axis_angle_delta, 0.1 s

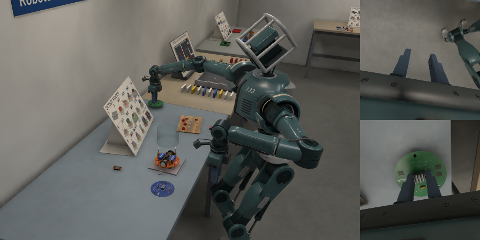R 480 -615 887, 0 -1 -100, -50 -87 1, 23. L 357 379 1022, -1 0 -100, -60 -80 1, 37. Base. Camera 714 1355 1819, -18 -86 -48, -98 18 4

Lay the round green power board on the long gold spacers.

right position: -0.1 0.0 1.0; rotation: 0.07 0.91 -0.41 0.1; gripper: 0.0
left position: 0.0 0.0 0.0
base: 0.0 0.0 0.0
